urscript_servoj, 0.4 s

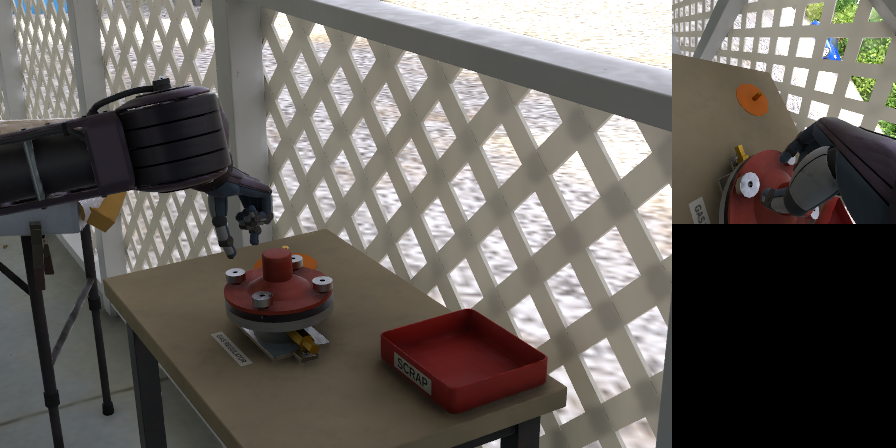R joints 116 59 -121 122 59 -60 63, 494 -208 123, 2 -12 -99, 99 14 0, 20, tips 13 17 105, 13 62 105, 5 36 62, -8 34 56, -18 32 50. Torso joints 626. Base. Camera -300 -1114 613, 68 64 -36, 67 -74 -3
servoj([2.0210, 1.0238, -2.1169, 2.1248, 1.0351, -1.0527, 1.0910])
rq_move(192)
set_thumb([0.013, 0.017, 0.105])
set_index([0.013, 0.062, 0.105])
set_middle([0.005, 0.036, 0.062])
set_ring([-0.008, 0.034, 0.056])
set_little([-0.018, 0.032, 0.050])
set_torso([0.626])
set_base([0.000, 0.000, 0.0000])

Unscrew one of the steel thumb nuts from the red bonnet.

servoj([1.9166, 0.9953, -2.1270, 2.1744, 0.8774, -1.1253, 1.3231])
rq_move(191)
set_middle([0.005, 0.036, 0.063])
set_ring([-0.008, 0.034, 0.055])
set_little([-0.017, 0.032, 0.049])
set_base([0.000, 0.000, -0.0004])
